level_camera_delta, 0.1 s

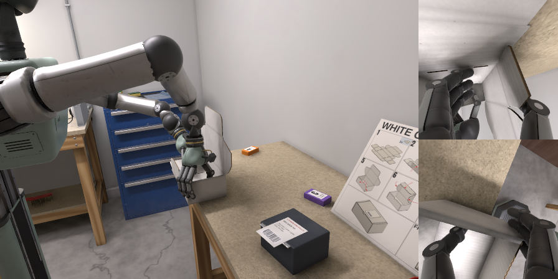R -70 465 846, 0 98 -22, -71 -15 -68, 72, tips 0 -46 145, 23 43 147, 0 44 147, -23 43 147. L -67 464 1052, 52 62 -59, 85 -27 46, 55, tips 0 37 145, 23 -35 146, 0 -36 147, -23 -36 147. Base. Camera 1367, -2 33 95, 100 7 0

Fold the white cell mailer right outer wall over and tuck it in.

R507503488498521500497t500501500i500501500m500499500r500495500 L494523502503500500498t500498500i500471501m500500500r500500500 B500500500
